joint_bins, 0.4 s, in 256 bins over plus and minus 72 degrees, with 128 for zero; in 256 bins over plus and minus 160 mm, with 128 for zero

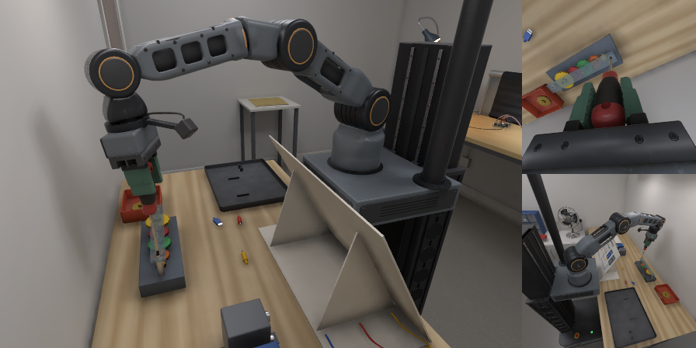R joints -17 52 49 4 85 34, 617 187 251, -11 3 -99, 29 96 0, 31. Torso joints 587. Base. Camera 566 717 498, -26 -86 -43, -96 29 -1

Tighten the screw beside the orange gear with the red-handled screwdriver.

128 126 131 130 125 154 0 128 128 128 128
